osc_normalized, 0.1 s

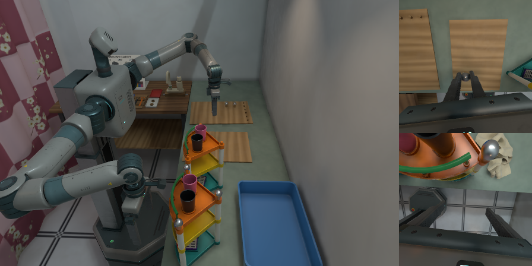R 384 -580 256, 0 0 -100, 0 -100 0, 128. L 552 257 211, 0 0 -100, 21 -98 0, 26. Base. Camera 668 -1091 1031, -12 80 -59, 99 14 -2

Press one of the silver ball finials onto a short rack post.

[0.000, -0.002, -0.001, 0.000, 0.000, 0.000, -1.00, 0.026, -0.135, 0.059, 0.009, 0.003, -0.012, 1.00, 0.000, 0.000, 0.000]
